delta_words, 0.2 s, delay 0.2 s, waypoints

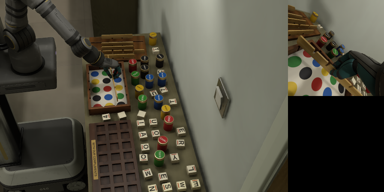R -105 1057 1069, 4 100 1, 98 -4 18, 0, tips 13 33 104, 18 45 105, 3 46 105. Base. Camera 1139, 2 74 67, 100 -3 0

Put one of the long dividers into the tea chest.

R down 3 near 5 tipaway 0 open 1t501507497i500495498m500499500 B500500500
